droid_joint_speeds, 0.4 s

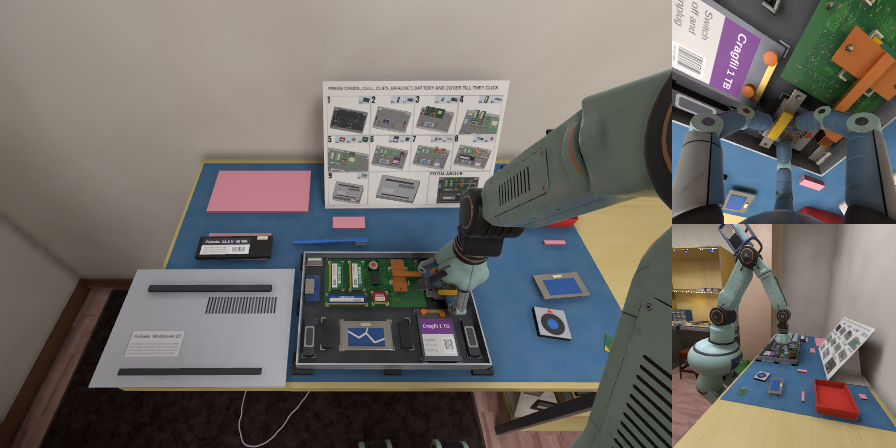R joints 3 17 126 0 27 -3, 359 -20 27, 0 -1 -100, 100 -1 0, 30, tips 0 -23 133, 20 11 133, -20 12 132. Torso joints 230. Base. Head 0 52. Camera 50 210 648, 62 0 -79, 0 -100 0

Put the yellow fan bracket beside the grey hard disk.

[0.00, 0.00, 0.00, 0.00, 0.00, 0.00, 0.85, 0.000, 0.014, 0.000, -0.010, -0.005, 0.000, 0.010, -0.005, 0.000, 0.000, 0.000, 0.000, 0.000, 0.00, 0.00]
